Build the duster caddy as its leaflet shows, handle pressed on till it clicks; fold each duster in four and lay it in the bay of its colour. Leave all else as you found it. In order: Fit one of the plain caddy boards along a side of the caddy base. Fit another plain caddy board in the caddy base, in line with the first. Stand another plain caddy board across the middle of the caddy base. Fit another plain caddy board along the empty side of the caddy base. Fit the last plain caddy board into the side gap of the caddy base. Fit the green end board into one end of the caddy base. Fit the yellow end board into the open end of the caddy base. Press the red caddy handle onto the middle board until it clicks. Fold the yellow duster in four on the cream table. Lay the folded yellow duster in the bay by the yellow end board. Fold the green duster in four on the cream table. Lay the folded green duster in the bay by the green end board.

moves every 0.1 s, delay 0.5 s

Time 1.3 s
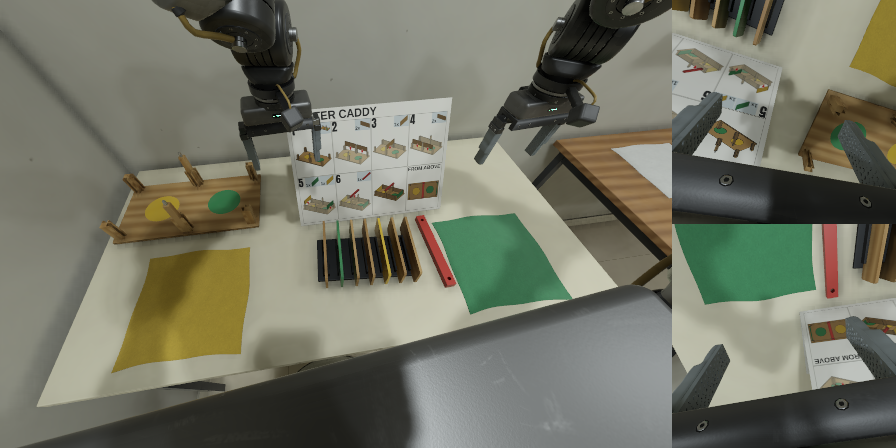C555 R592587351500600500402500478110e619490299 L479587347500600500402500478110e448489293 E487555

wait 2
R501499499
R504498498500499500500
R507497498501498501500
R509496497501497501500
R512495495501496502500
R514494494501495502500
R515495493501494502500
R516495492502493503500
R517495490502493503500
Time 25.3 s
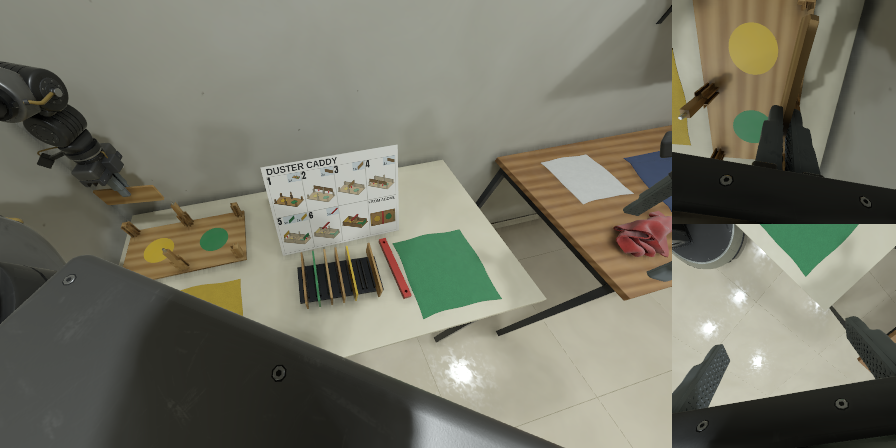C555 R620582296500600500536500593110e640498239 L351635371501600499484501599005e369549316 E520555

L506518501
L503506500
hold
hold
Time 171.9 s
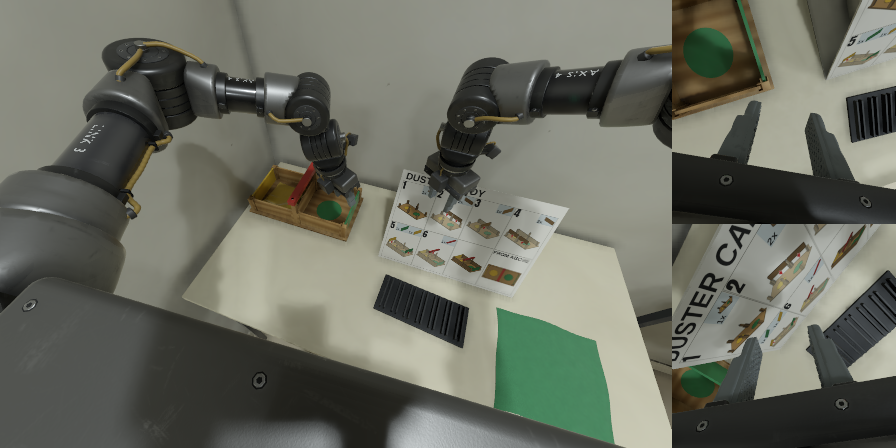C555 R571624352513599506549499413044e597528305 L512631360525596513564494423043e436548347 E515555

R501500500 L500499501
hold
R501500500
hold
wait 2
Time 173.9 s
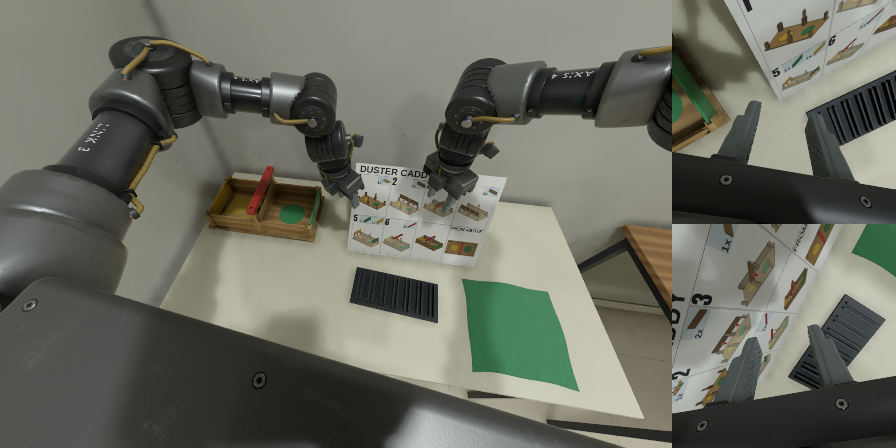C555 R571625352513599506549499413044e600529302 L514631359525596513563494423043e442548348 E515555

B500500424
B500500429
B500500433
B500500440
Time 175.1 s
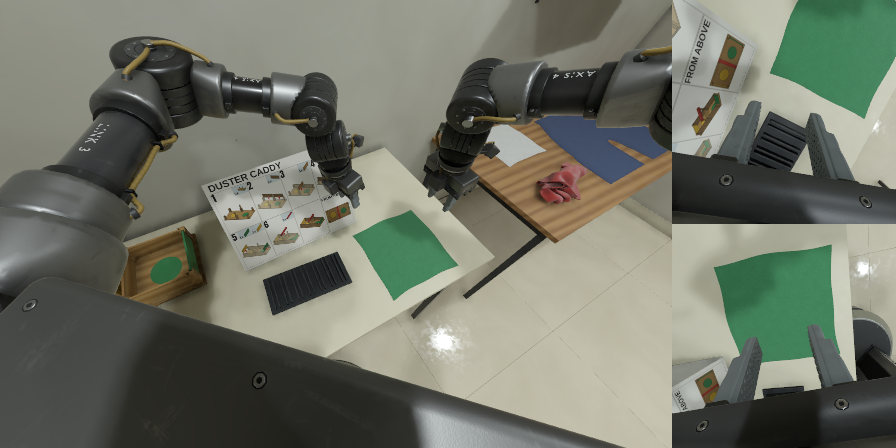C555 R571625352512599506549500413044e598529304 L514631359525596513563494422043e439548348 E515555

hold
hold
hold
R500502500 L500502500
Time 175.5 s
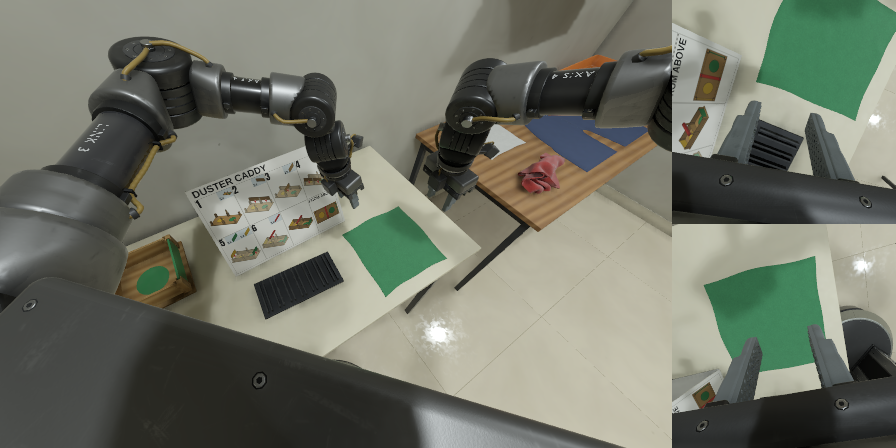C555 R570625352512599507549500413044e597529305 L513631359524596513563495423043e438548347 E515555

R500507500e500508500 L500508500e500508500
R500514500e500515500 L500514500e500515500
R500520500e500519500 L500519500e500520500
R500524500e500522501 L500524500e500522500
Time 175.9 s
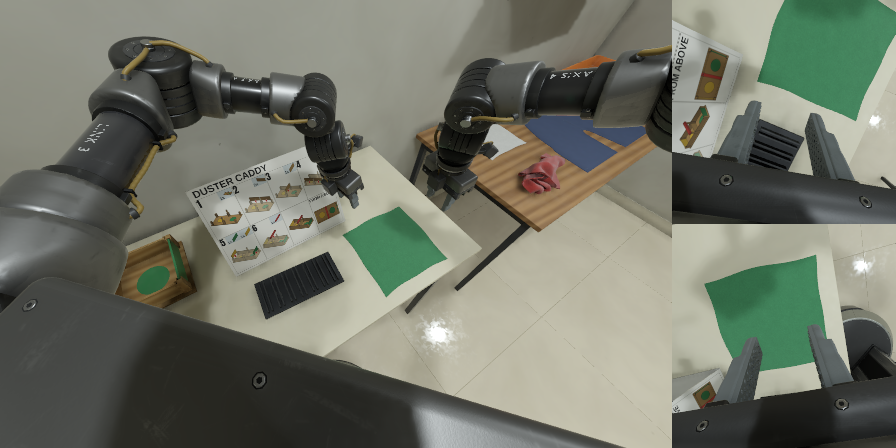C555 R570625352512599506549500413044e597529305 L513631359524596513563495423043e438548347 E515555

R500524500e500523501 L500525500e500522500
R500521500e500521500 L500521500e500521500
R499520500e500520500 L500519499e500520500
R499518499e500519500 L500518499e500519500
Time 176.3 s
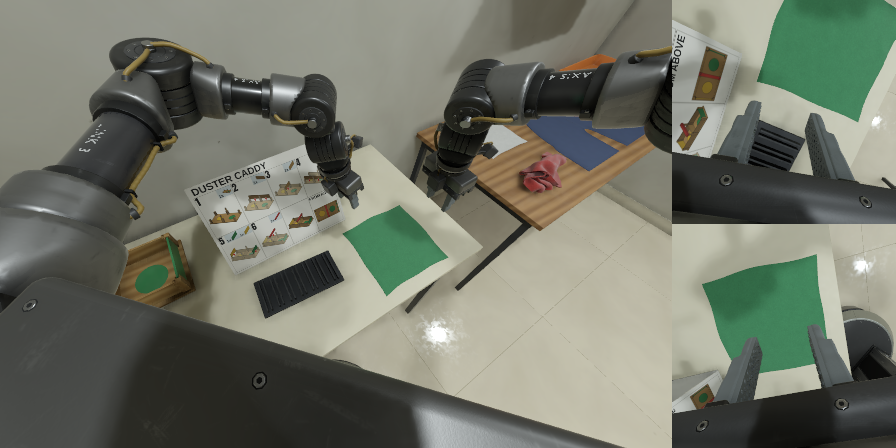C555 R570625352513599506549499413044e597530306 L513631359525596513563494423043e438549347 E515555

R500519499e500519500 L500519500e500519500
R501519500e500519500 L500519500e500519500
R500517500e500518500 L500518500e500518500
R500518500e500519500 L500519500e500519500
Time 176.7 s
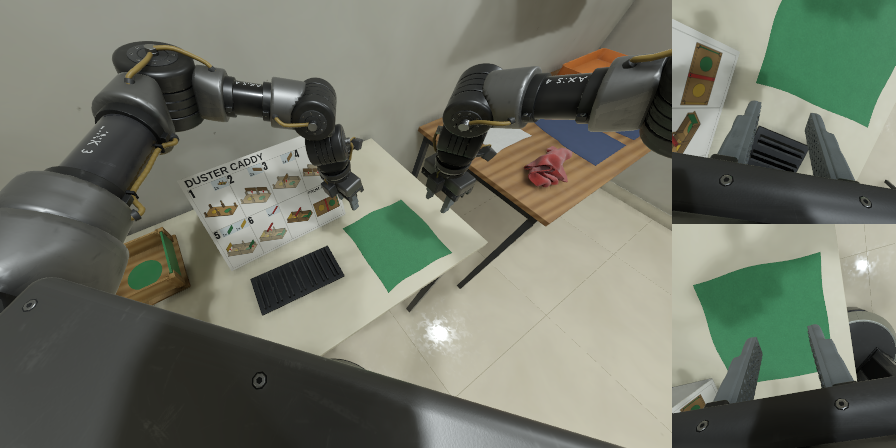C555 R570626352512599506549499413044e597531306 L513632359524596513563494423043e438550347 E515555

R500520500e500520500 L500519500e500520500
R500519500e500519500 L500519499e500519500
R500518500e500519500 L500519499e500519500
R500518499e500519500 L500518500e500519500
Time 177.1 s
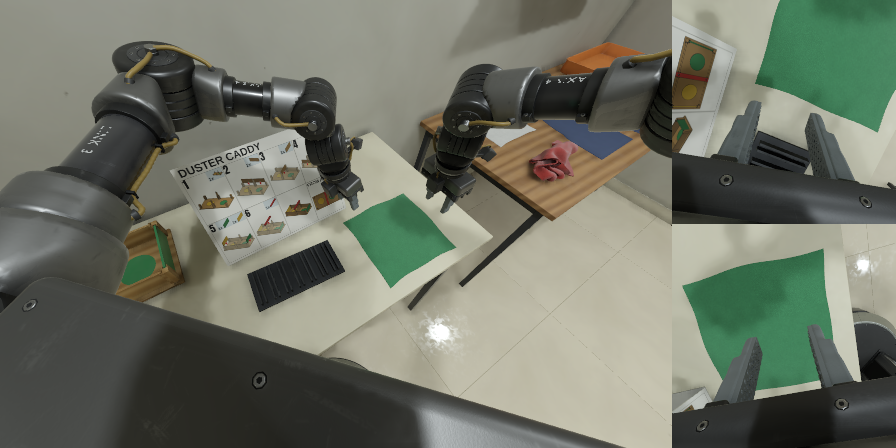C555 R570627352513599506549499413044e597530306 L513633359524596513563494423043e438549347 E515555

R500519499e500519500 L500518500e500519500
R500519500e500519500 L500519500e500519500
R500516500e500517499 L500516500e500517500
R500510500e500512499 L500510500e499512500
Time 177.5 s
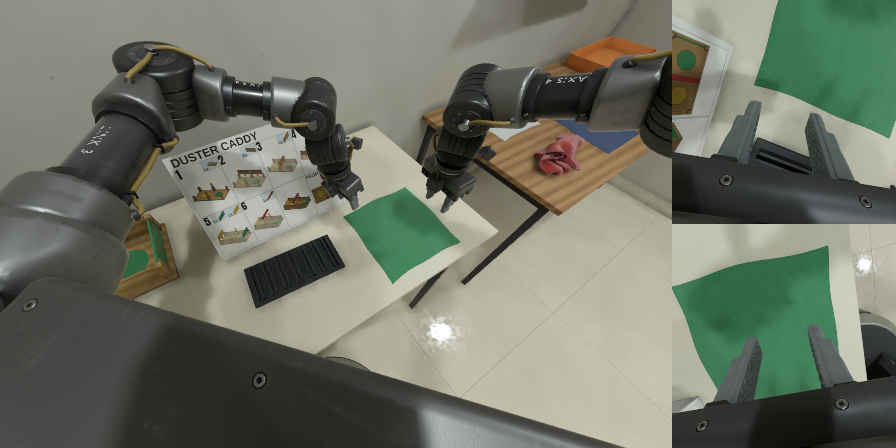C555 R570626352512599506549500413044e597531306 L513633359524596513563494423043e438550347 E515555

hold
hold
hold
hold
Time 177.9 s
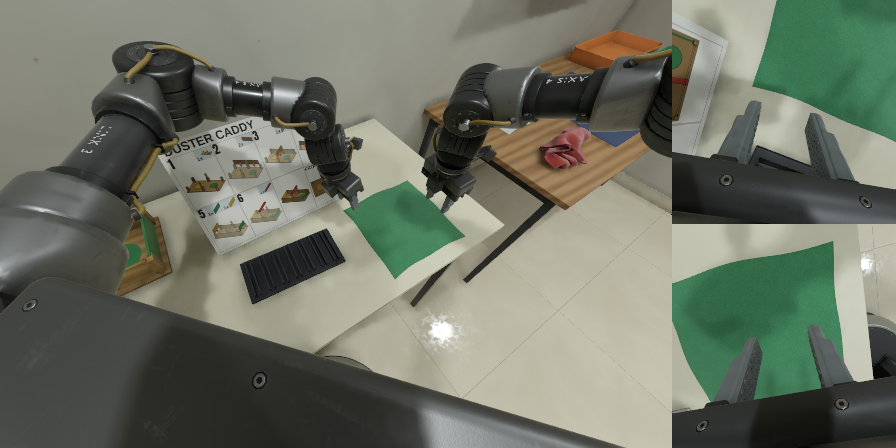C555 R570626352512599506549500413044e597531306 L513632359524596513563495423043e438550347 E515555

hold
R504507507 L508505493501502500500
R508514515 L516510486502504501500
R512521523 L522514481502505501500
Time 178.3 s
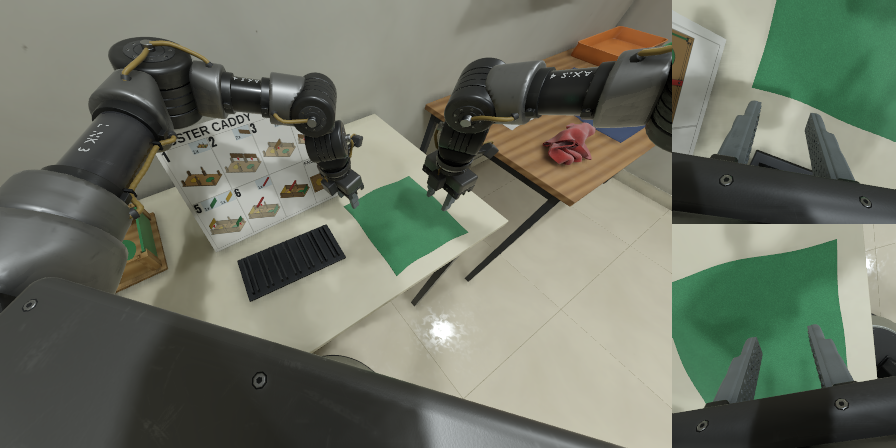C555 R570625352512599507549500413044e597529306 L513631359525596513563495423043e438548347 E515555

R514526528 L525515480502506501500
R515527530 L525515479502506501500
R514525528e483531508 L523514480502506501500
R511520522e484530506 L520512482502505500500
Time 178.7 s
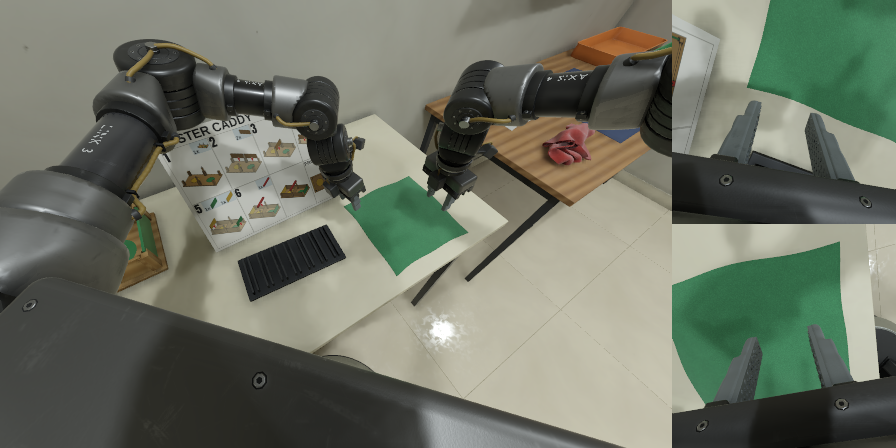C555 R572627356513599506549499413044e596532307 L517633357525596514561496421043e442549347 E515555

R508514515e487523505 L516509487502503500500
R504507508e492513502 L509505492501502500500
L503501497
hold
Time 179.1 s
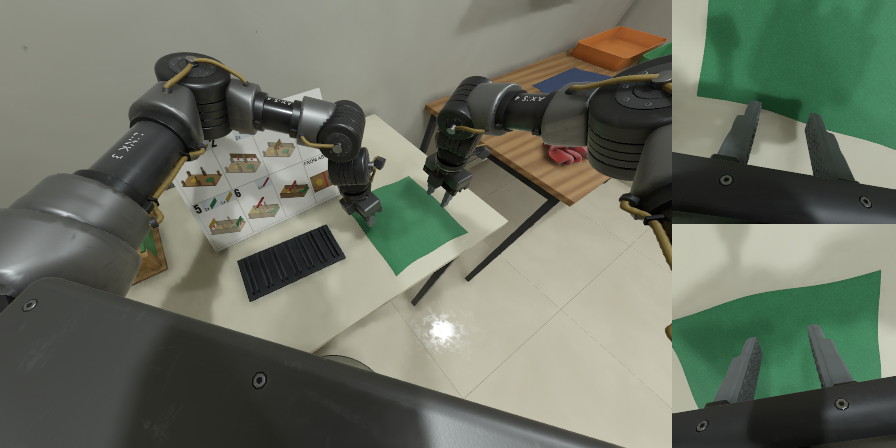C555 R578639367512599506549499413044e588544310 L527640347524596514554499416043e453554346 E515555

hold
R500507501 L499507500500501500500
R500514501501500500500 L499514500
R499516500 L499515500
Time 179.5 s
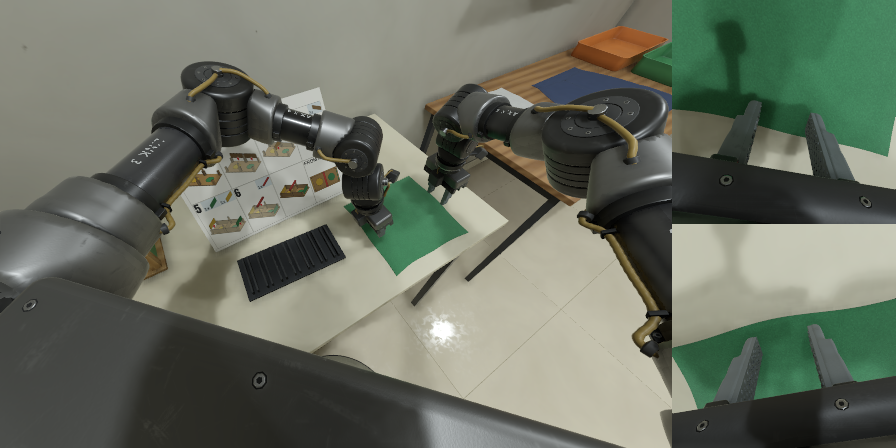C555 R580642372512599506549499413044e584550311 L531642344525596515551501414043e458555345 E515555

R500513499 L499512500
R499507499 L499507499
R499502499500500500489 L499503499500501499490
R499502499 L498502499
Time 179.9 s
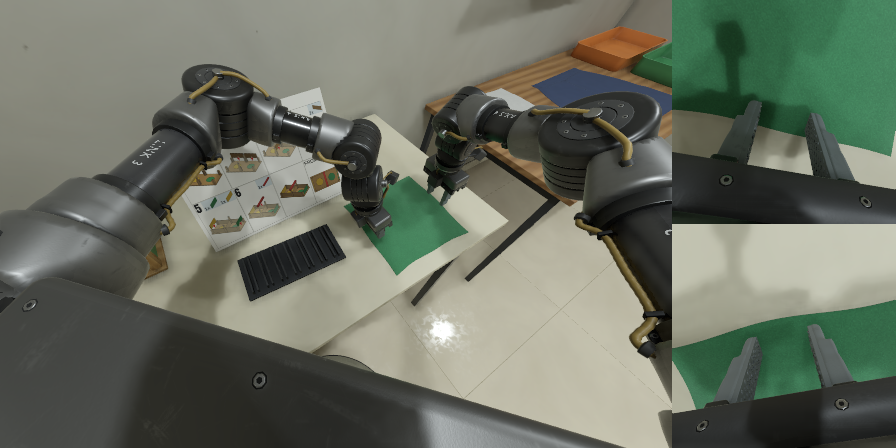C555 R580645372512599507549500413044e584552311 L531644344525596515550501413043e458558346 E515555

R498502500500500500490 L498501499500500500490
R498501500500500500490 L499501499500500500490
R499501499500500500490 L499502499500500500490
R499501499500500500490 L499501499500500500490
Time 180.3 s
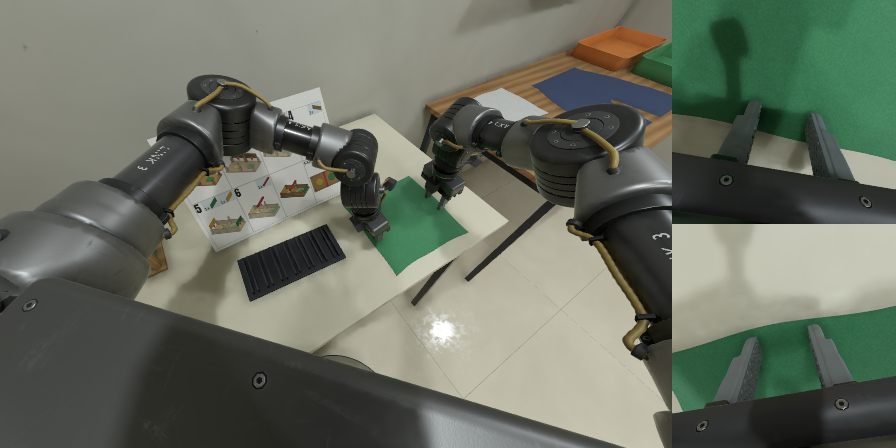C555 R580648372513599507549500413044e583554312 L531648344526596515550500413043e457560346 E515555

R499501500500500500490 L499501499500500501490
R499502500500500500490 L499501500500500501490
R500502500500500500496
hold
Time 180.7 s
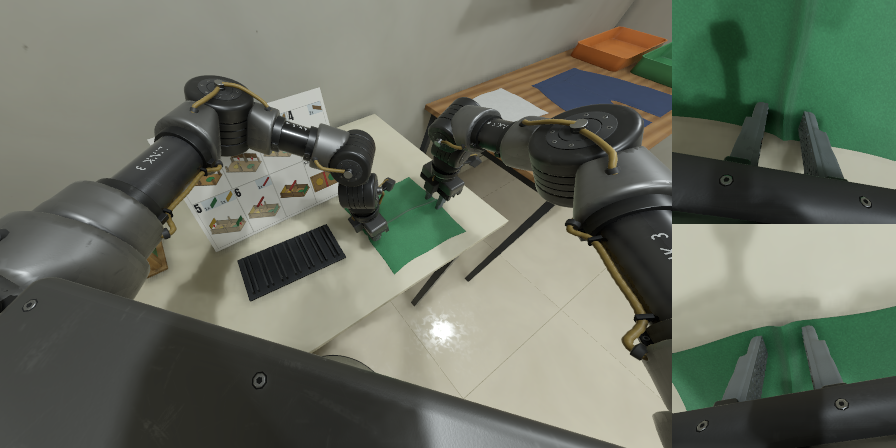C555 R579648371513599507549500413025e583554311 L530648344526595515549500413023e456560346 E515555

R500501501500500500494 L500501500500500500495
R500501500500500500494 L500501500500500500495
hold
hold
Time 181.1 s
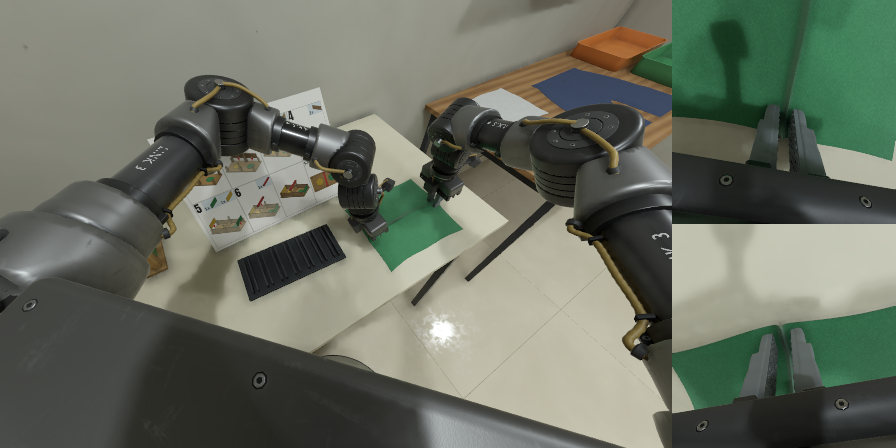C555 R579648371513599507549500413011e583554312 L530648344525596515550501413011e456560346 E515555

hold
hold
hold
hold
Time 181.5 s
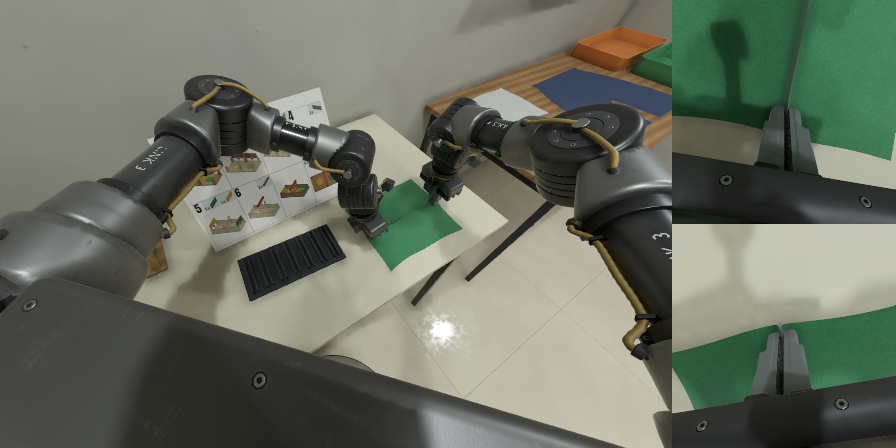C555 R579648371513599507549500413003e584554311 L530648343525595515550501413003e456560346 E515555

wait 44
R498488503502500501500 L499488503501499501500
R497474507504499502500 L497474506503498502500
R496463509505499503500 L496463508505498503500
R494461510505499504500 L493461510506498504500
R489462516506499504500 L489462515507497504500e504459498
R483467522507499504500 L484467521507496505500e502454496
R478474527508498505500 L477474526507496505500e494466497
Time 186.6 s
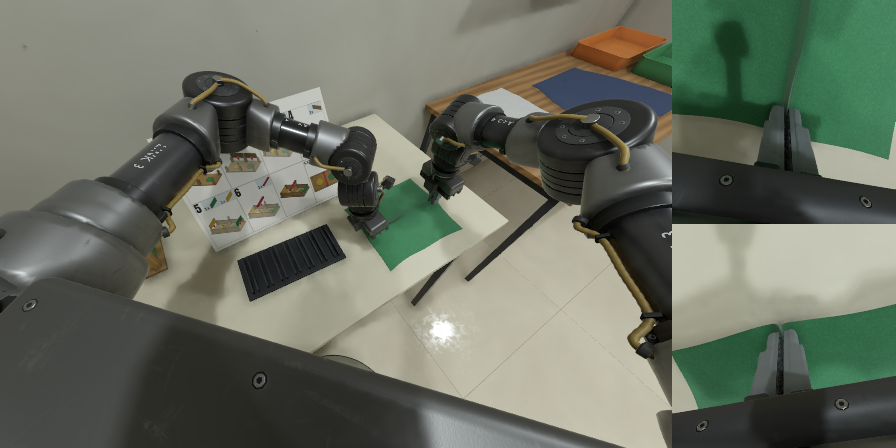C555 R578643372511599510549503413003e586550310 L529642344524595518551503414003e457556345 E515555

R475479531508498505500 L473479529508496505500e489476498
R473483533508498505500 L472482530508497505500e489475497
R473485532508498504500 L473484528507497505500e491476496
R480490523508498504500 L478490521507497505500e496484497
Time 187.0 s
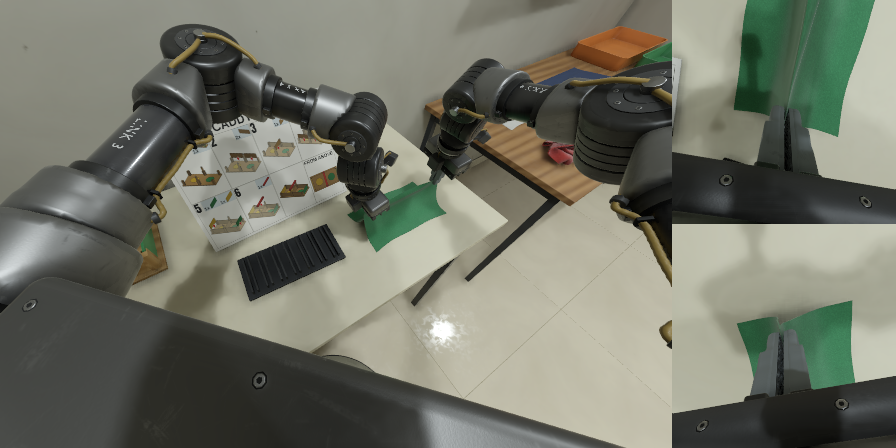C555 R575629378506598518550512414003e589542310 L525628350519595527553513416003e457544346 E515555

R488497511507499503500 L487497509506497504500e503493498
R504504493 L503504491e514499498
R516509477 L515508475e527497495
R521508468501500501500 L520510468e536493491
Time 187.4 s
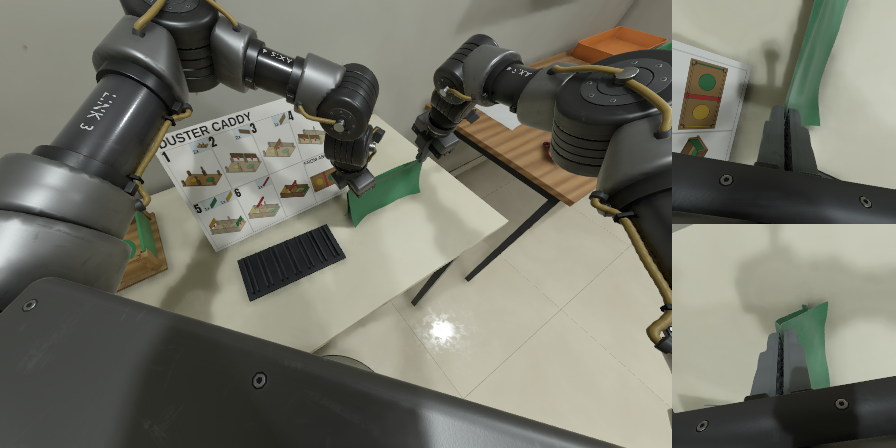C555 R563619393498595530551527419003e577541312 L513618364510592539556527422003e453529344 E515555

R521508465 L520509467
R521509465 L519510467
R519511467 L518511468e536501489
R518516469 L518516470e540499485
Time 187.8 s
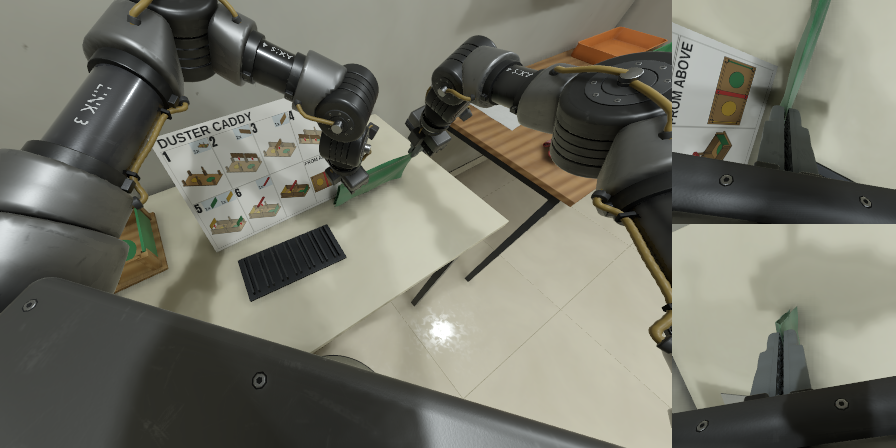C555 R561620393495593535551533421003e582541311 L512619363506590544558533425003e455527343 E515555

R518520470e529505486 L518519472e538506486
R517523472 L516522475
R515524476 L513525477500500500495
R510527481 L510528482
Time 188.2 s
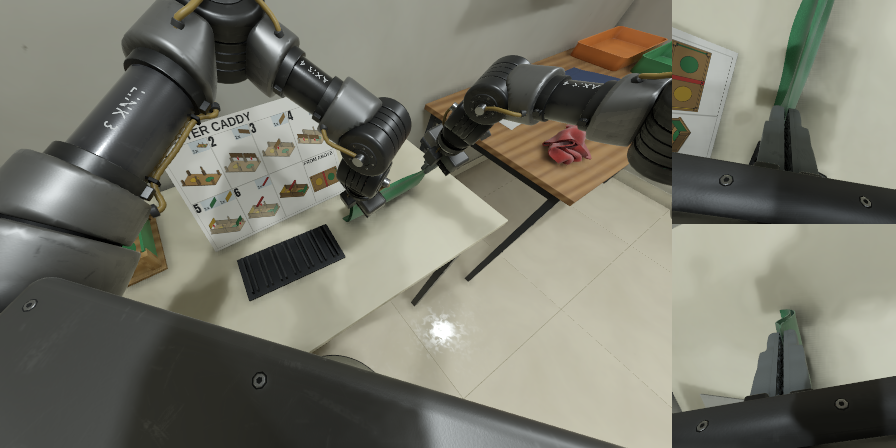C555 R570624377494593536551534421003e606539304 L521624348506590544557533425003e473526338 E515555

R508528486 L508527487
R506527489 L506526489e512528497
R505521491500500500525 L505522491500500500526
R503512494 L503513495
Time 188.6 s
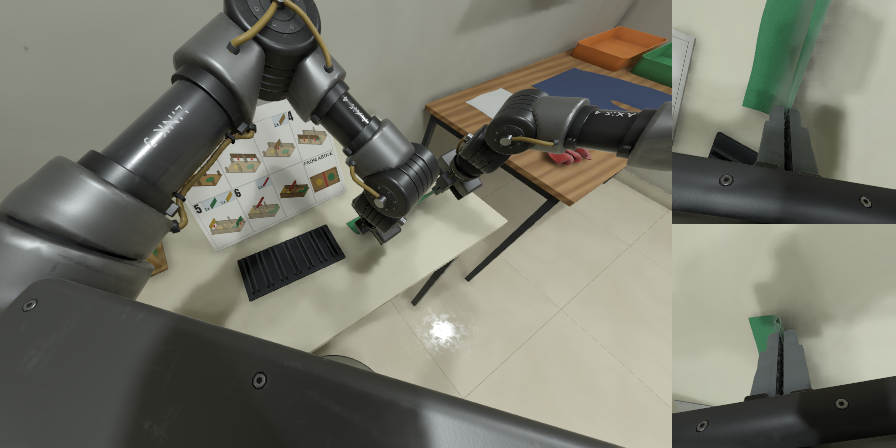C555 R576633367494593536551534421003e615542300 L527632338505590544557533425003e484529334 E515555

hold
L499500499
R499500500
hold
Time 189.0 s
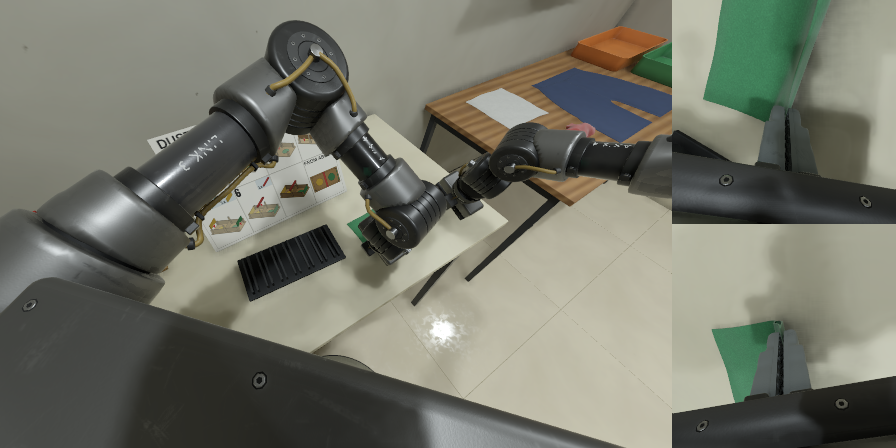C555 R580645360494593536551534421003e621550296 L531645331505590544557533425002e493543331 E515555

R500498499 L500497499
R501489495 L500488494
R501479492 L497479491500499500500
R499479491499504500500 L490481496498496501503
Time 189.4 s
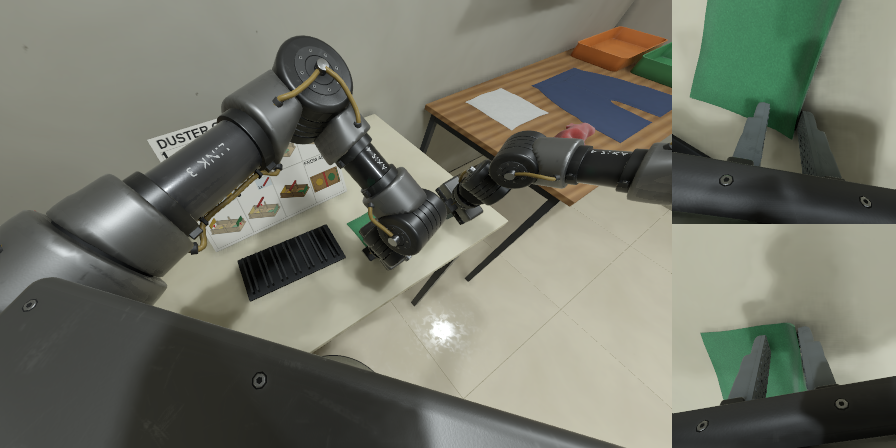C555 R580646360494593536551534421028e622551296 L531646331505590544557533425028e494544331 E515555

R497487492497508500503 L482489506497492502505
R493495495496513501500e489493507 L475497516495488502500e479490511
R491500497495516501504 L472500523493485502500e478487510
R491502496495517501500 L473501524493483502500e476490511
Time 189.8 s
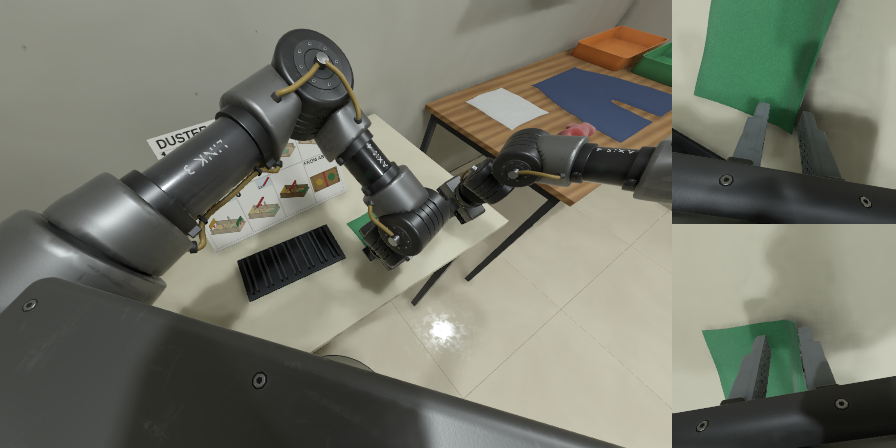C555 R580641358494593536551534421028e623548294 L530641329505590544558533426028e494540330 E515555

R491502495495518502500 L476501522493483502505e476497511
R491502494495518503500 L481502519493484501500
R491502495495518503503 L484501519493484500500
R490502496496517502500 L487502519493483500500
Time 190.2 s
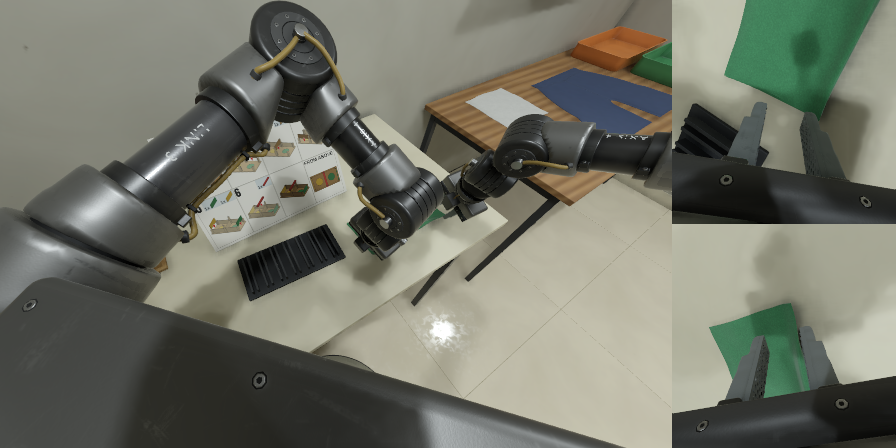C555 R578638355499595532536530412033e620545297 L521638334496592538569530434033e486535334 E515555

R490502496496517502500 L490502518493483500504
R491501495496517503500 L494501516493483499500
R491501495496517504503 L497501515493483499500
R490502495497517504500 L501502515493483498500
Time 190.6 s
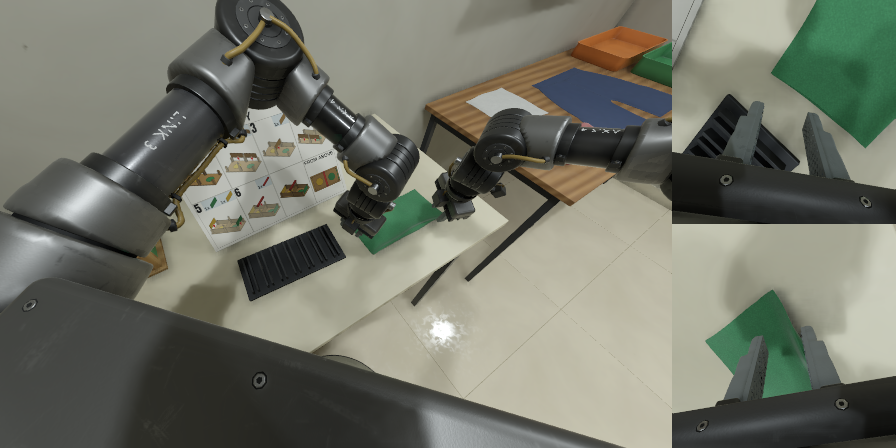C555 R575639354503597526513525404036e615546300 L513639343487595527581526448038e479534338 E515555

R490502495497517504500 L505502515493483497503
R490501496497517504500 L508501514493483497500
R490501496497517504504 L511501512494483497500
R490502496498517505500e497503502 L515501511494483497500
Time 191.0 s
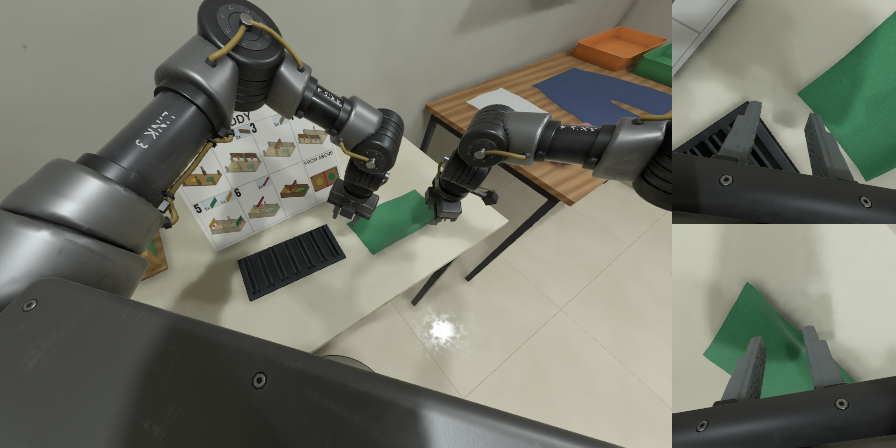C555 R570639352504598518483518403039e610548303 L510640351482598511593520470042e471538341 E515555

R490502495498517505500 L518502510494483496500
R490501496498517505500 L523501510495483495500
R489501496499517505503 L525501510495482495503
R489501496499517505500 L529501509495482495500
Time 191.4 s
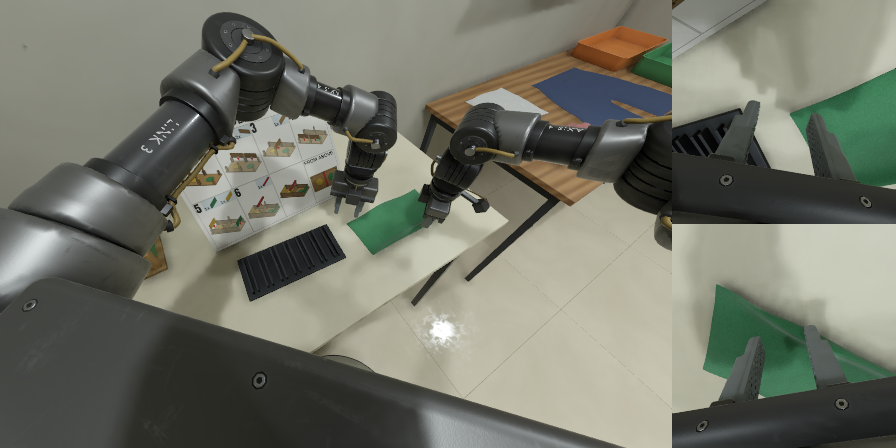C555 R566640350502599513458513410043e607551304 L513640357486599496599514494045e472542342 E515555

R490501496499517505500 L531502508496483495500
R490501497500517505500 L535502508496482494500
R490501497500515504500 L536502507496482494500e535518480
R492501497500513504500 L533501506497485495500e531514481
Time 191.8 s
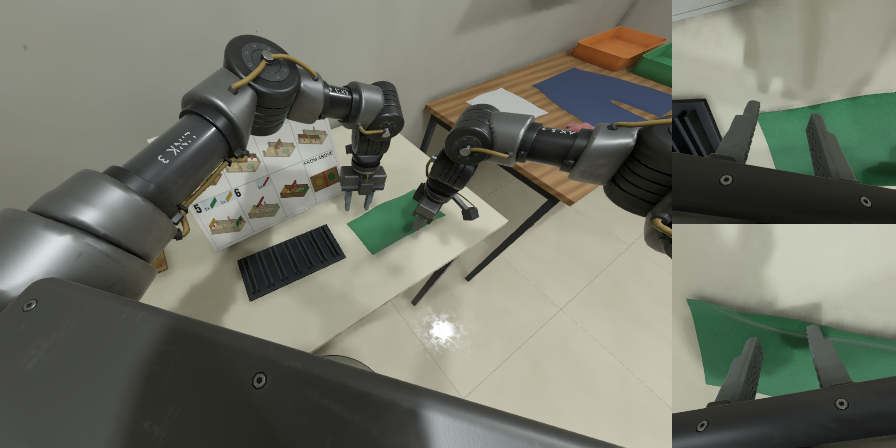C555 R562641348498599511438507422046e607552304 L520641361493599486598509515045e476547341 E515555

R494501498500510503503 L526500505499490496500e519509487
R496501499 L514500503500495498500
L504500501500498499500
R499499500500500500500
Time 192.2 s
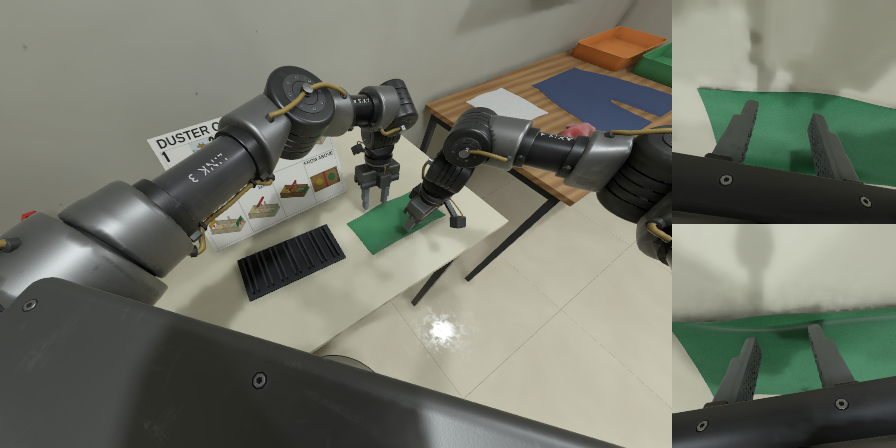C555 R557641347494599511420502440046e607556304 L534642364506597479591503541048e488554335 E515555

hold
hold
hold
L500500500
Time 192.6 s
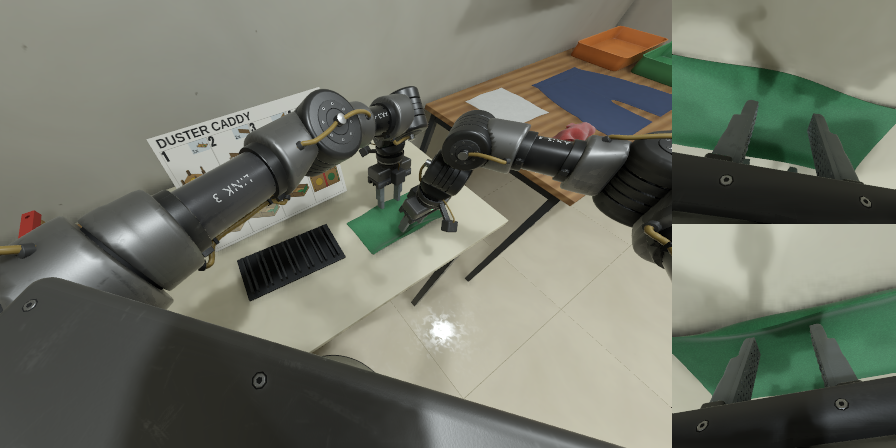C555 R555642346492599512414499449049e607557304 L543641366513597478585501552048e497558329 E515555

R500502500 L499501500
R499508499501500500500 L499507499500501500500e496501501
R498514498 L499514499e495503503
R498516499 L499515499e496506501
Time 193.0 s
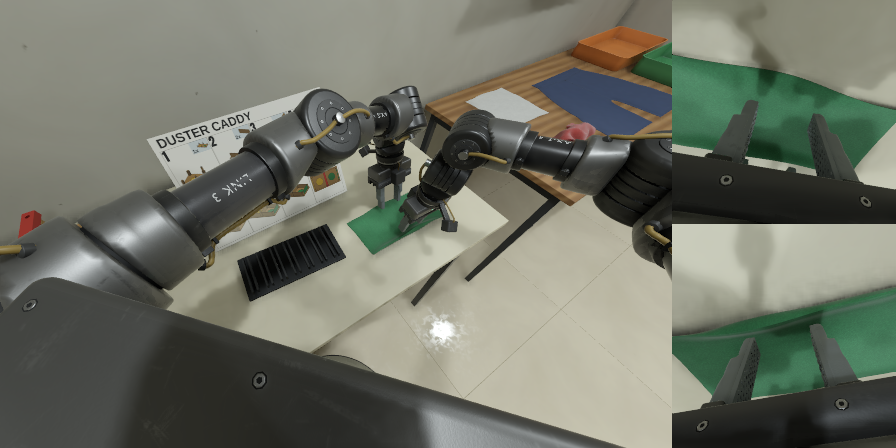C555 R555641346492599512414499450049e607557304 L543641366513597478585500552048e497558329 E515555

R499513500 L499512500500500499500e499509500
R499508500500500500497 L499507501
R499503501500500500490 L499503501500500500488
R499502501500500500490
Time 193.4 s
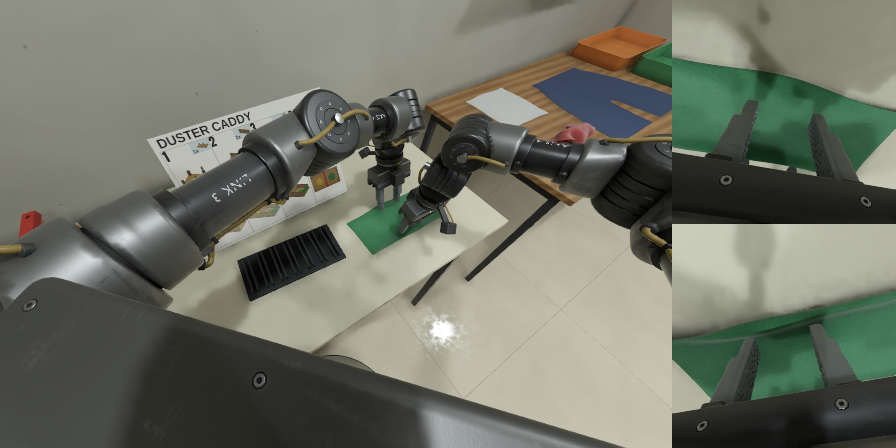C555 R555645346492599513414499450049e607560304 L543645365513597477586501551048e496559329 E515555

R499502501500500500490 L499502502500500500490
R499502502500500500490 L499502502500500500490
R499502502500500500490 L499502502500500500490
R499502502500500500490 L499502502500500500490
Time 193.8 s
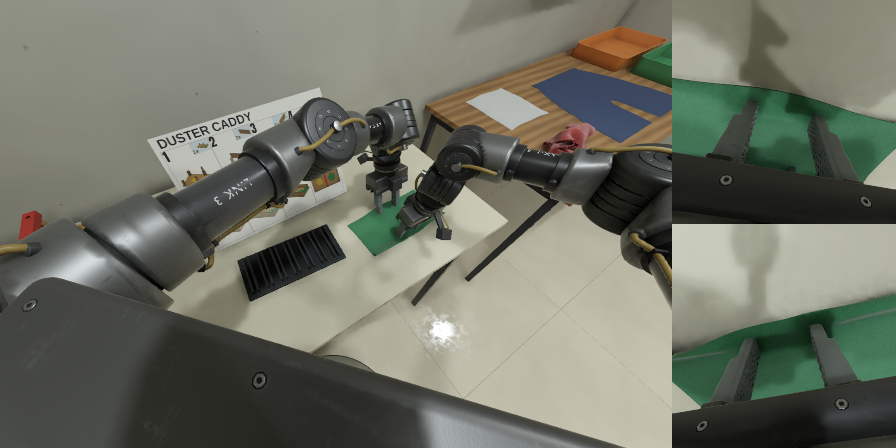C555 R555648346492599513414500450048e607562304 L543648366514596477586500552048e496561330 E515555

R500502502500500500490 L499502502500500500490
R500502502500500500490 L499502501500500500490
L500502501500500500490
L500502501500500501490
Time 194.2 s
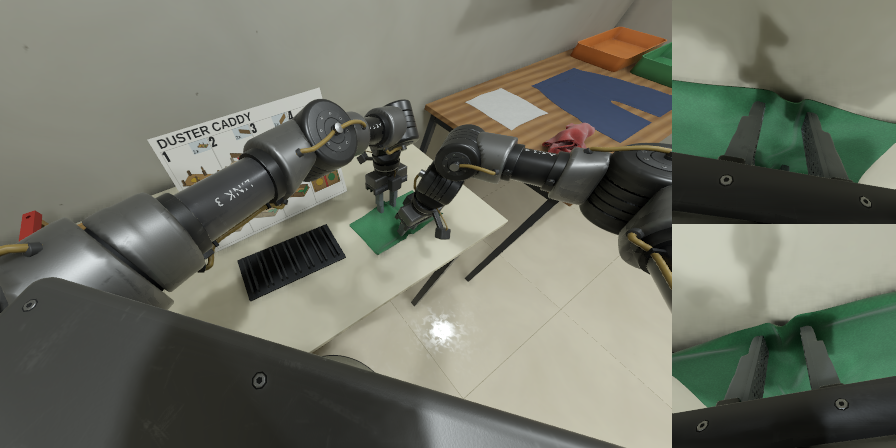C555 R554648347493599513414500450029e606562304 L543648366514596477586500551036e496562329 E515555

R500503500500500501494 L500502500500500501490
R500502500500500501494 L500502500500500500492
L500502501500500500495
L500502501500500500495
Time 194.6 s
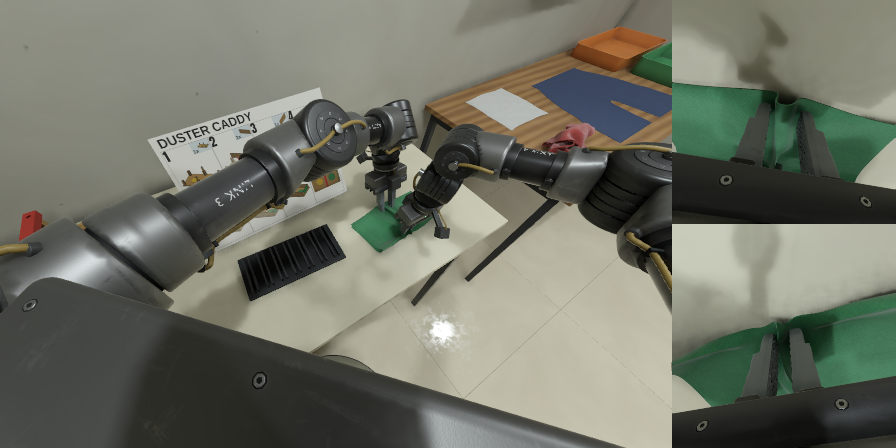C555 R554648347493599513414500449013e605562304 L542648367514596477586500551019e496562330 E515555

L500502500500500500495
L500502500500500500495
hold
hold
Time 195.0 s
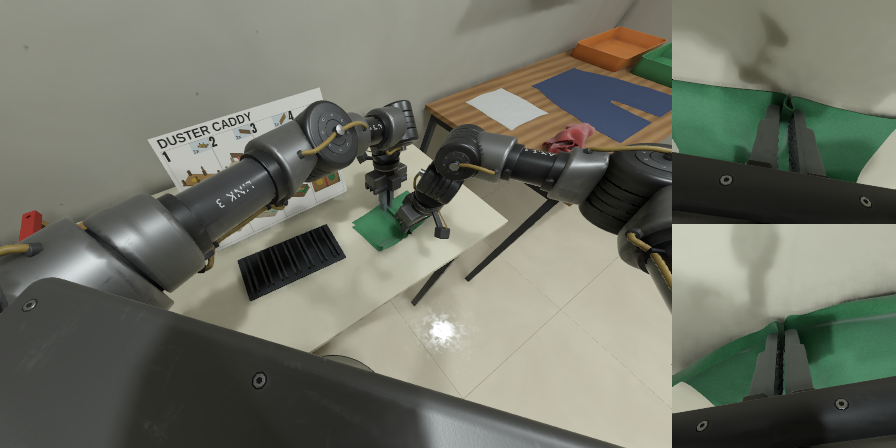C555 R554648347492599513414500449005e606562304 L542648367513597478586500551009e497562329 E515555

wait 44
R501489501 L500488500
R502474501e503479501 L500474500
R501462501500500500495e502465502 L500462501
R501458499 L500458498
R500457499e500458499 L500457499
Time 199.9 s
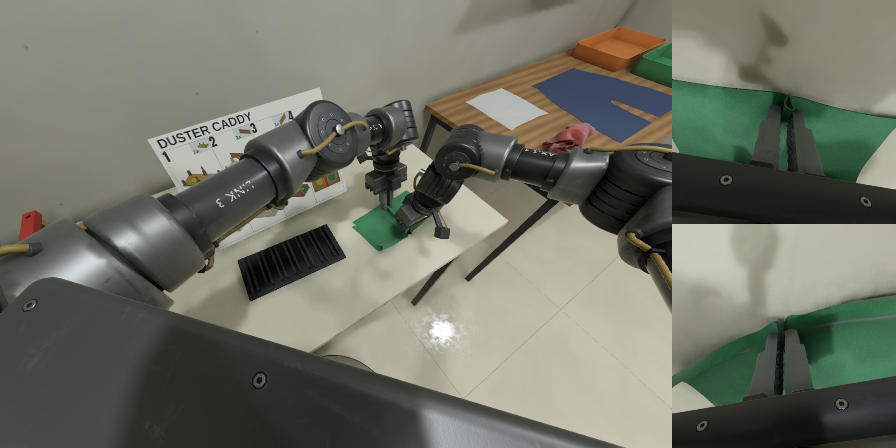C555 R554648347492599513414500449005e606562304 L542648367514597478586500551008e497562329 E515555

R500459498e496452498 L500460498
R497461494500498500500e498454495 L495463491500497501500
R493467487501495500500e502468493 L489468483501494501500e459469519
R490477480502493500500 L484477476502492500500e446474522
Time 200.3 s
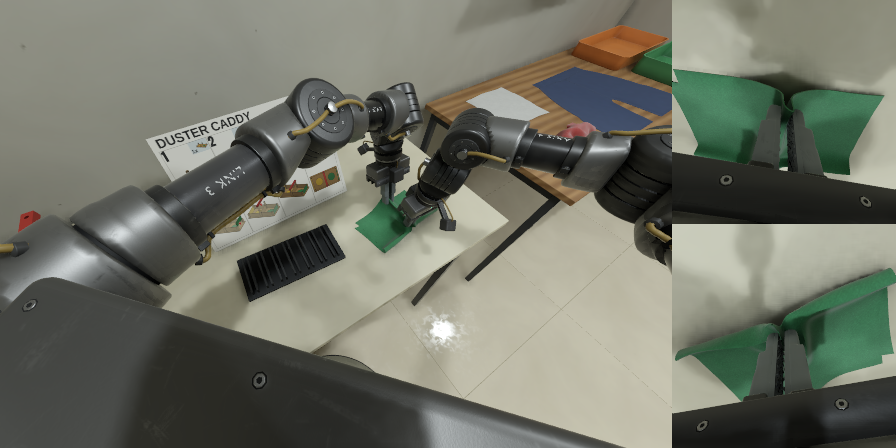C555 R554636347492599513414500449002e607550304 L543636366514597478586500551008e494550331 E515555

R487487476503492500500 L481487471503491500500
R486492474503490500500 L480492468503489500500
R484492472503489501500 L479493465503488500500
R483491469504488501500 L476492462504487500500e460491507
